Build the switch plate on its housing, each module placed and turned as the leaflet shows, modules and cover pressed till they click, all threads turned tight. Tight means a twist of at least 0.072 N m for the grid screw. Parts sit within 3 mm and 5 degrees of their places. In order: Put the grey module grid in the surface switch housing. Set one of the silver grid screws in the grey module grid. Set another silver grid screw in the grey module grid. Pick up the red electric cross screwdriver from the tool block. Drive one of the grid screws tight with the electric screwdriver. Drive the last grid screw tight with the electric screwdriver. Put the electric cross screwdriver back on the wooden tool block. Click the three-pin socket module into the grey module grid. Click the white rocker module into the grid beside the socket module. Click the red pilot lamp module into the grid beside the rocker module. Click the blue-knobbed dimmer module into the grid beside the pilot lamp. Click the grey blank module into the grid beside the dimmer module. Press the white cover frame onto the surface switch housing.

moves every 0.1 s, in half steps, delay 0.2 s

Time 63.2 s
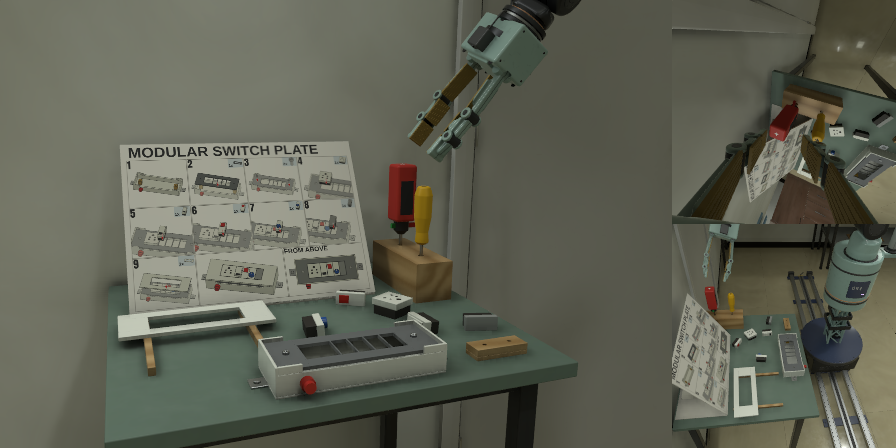C512 R544516530441581507534532411067e623354460

R460536417523496472500
R463546425520496469500
R464552429520494467500
R472544447516496474500
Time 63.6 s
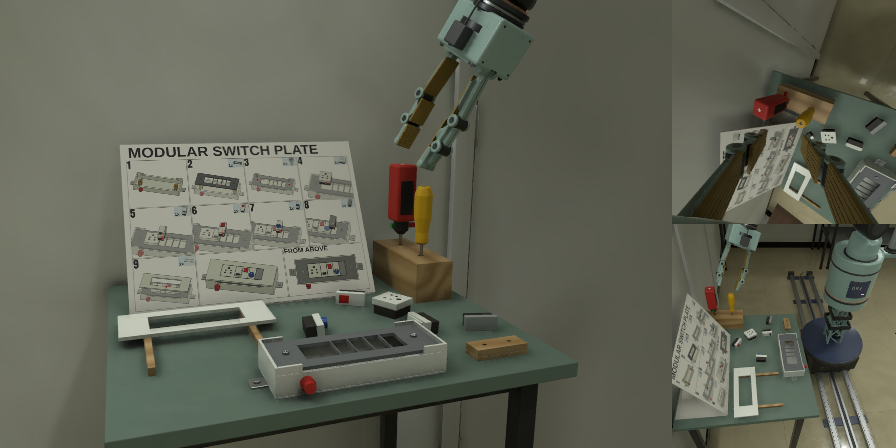C512 R536520512456587522542542419067e611347442

R484534467508498483500
R495524479502498489500
R494520483502498489500
R492520482502498489500
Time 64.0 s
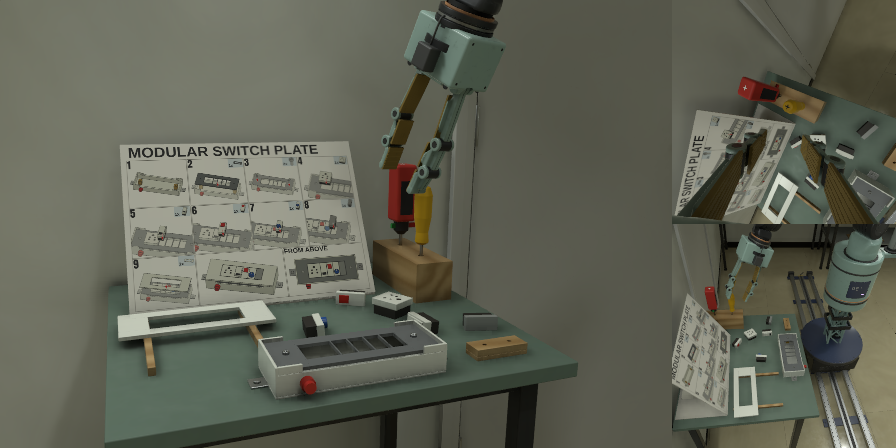C512 R530528501472591531552542425067e597349434

R494520483502498489500
R494520483502498489500
R486536474505498480500
R479554464506496470500
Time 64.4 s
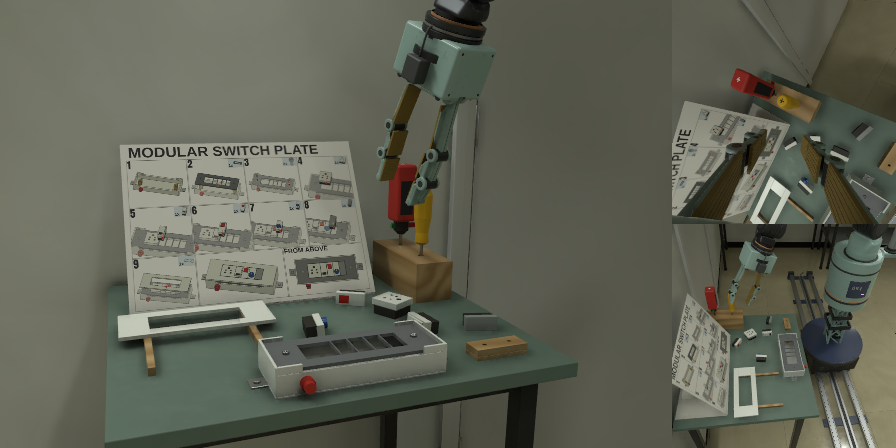C512 R528532498478592533556539427067e591351432

R476568461506496464500
R482568467506496464500
R486572474504496463500
R488574478501496463500
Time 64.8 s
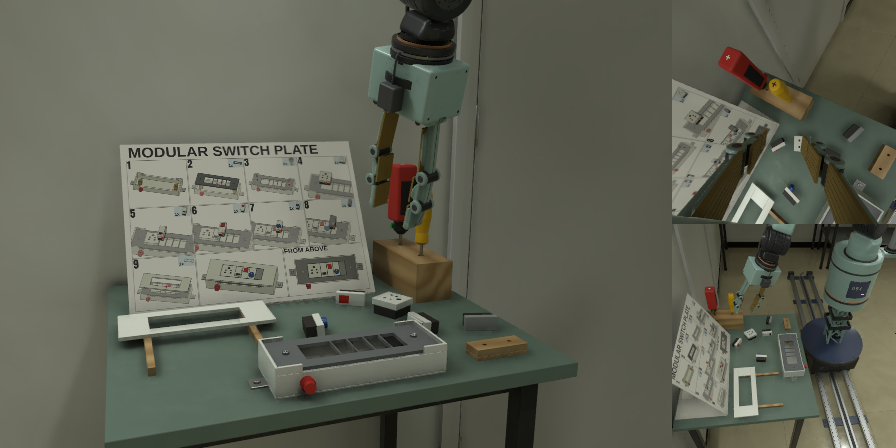C512 R525542492495593535564530430067e577359429

R494576483498496463500
R498572490499496466500
R500562497499496475500
R501544501499498483500
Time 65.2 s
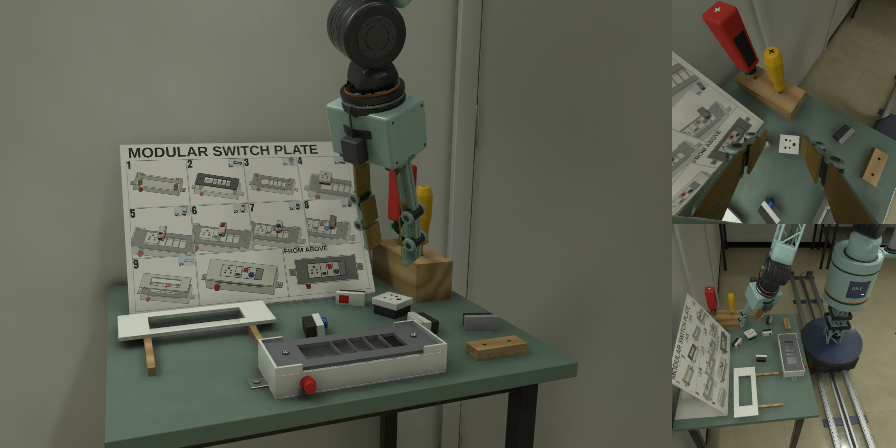C512 R523557487518592536572512432067e557376429

R503526503500498489500
R501516501
hold
hold
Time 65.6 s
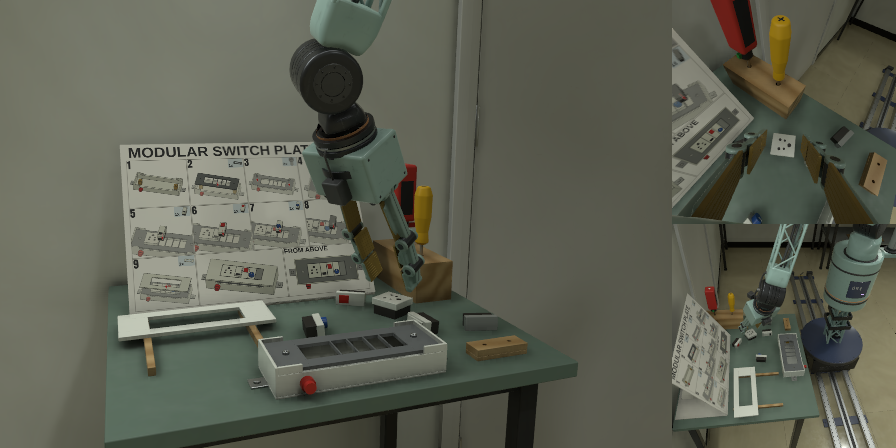C512 R523567487532588535574500433067e547389430

hold
hold
R501510501
R503518506
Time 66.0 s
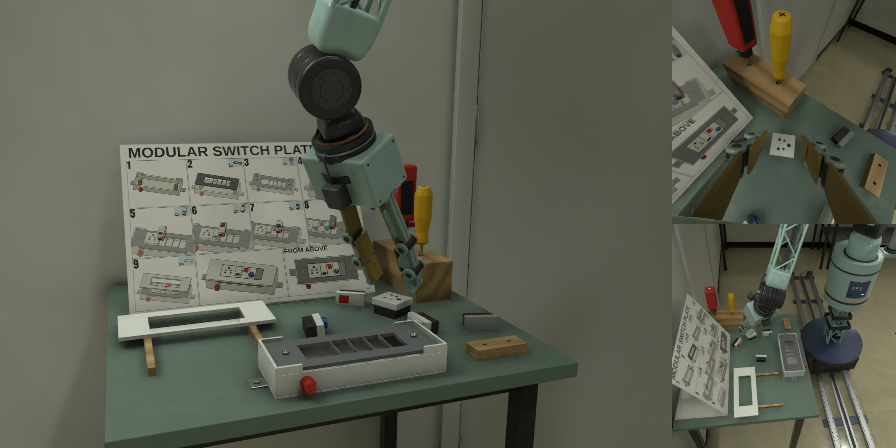C512 R523568486532588535574500433067e547390430

R503524506
R504522504
R503520503
R503514503
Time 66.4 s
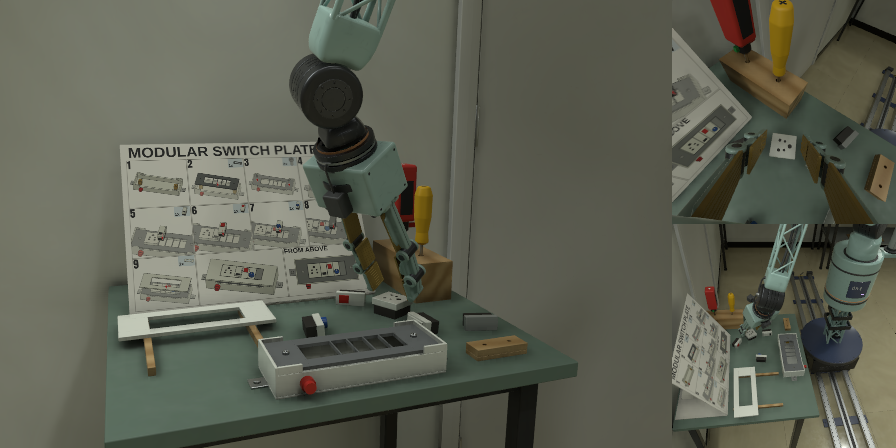C512 R524572487532588535574500433067e546392432

hold
hold
hold
R500500500500500500471
hold
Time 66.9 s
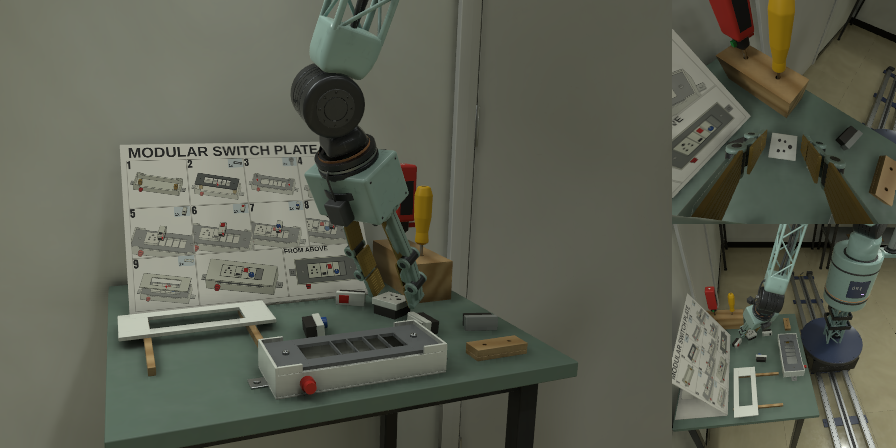C512 R524574488532588535574500433067e545394433

hold
hold
hold
hold
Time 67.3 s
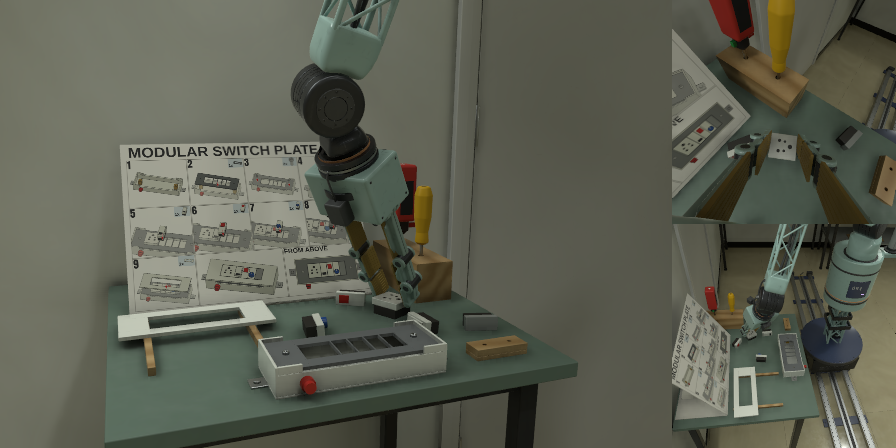C512 R524574488532588535574500433049e545394433

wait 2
R500492500
R500484500501502501500
R500478500501514501500
R500480497501526501500
R498482493499534501500
